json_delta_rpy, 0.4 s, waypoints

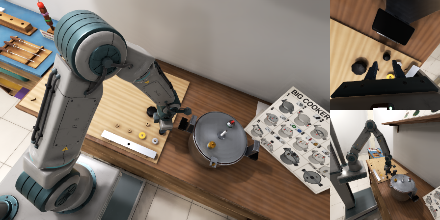R 420 -201 860, -1 0 -100, -86 -51 0, 42. Base. Camera 100 -247 1626, 46 7 -88, 36 -93 11

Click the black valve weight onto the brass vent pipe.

{"arm": {"position": {"x": -3.9, "y": -5.5, "z": -54.0}, "rotation": {"roll": -0.1, "pitch": -0.2, "yaw": -0.1}}}
